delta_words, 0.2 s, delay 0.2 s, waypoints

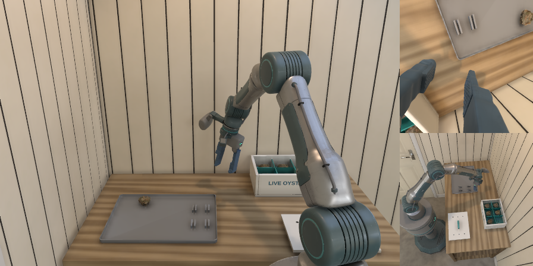R 67 589 1240, -25 96 14, -77 -29 57, 53. Base. Camera 755, -1 35 94, 100 2 0

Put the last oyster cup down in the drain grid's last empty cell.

R left 63 down 8 near 8 tipnear 6 cw 30 tipleft 6 open 4
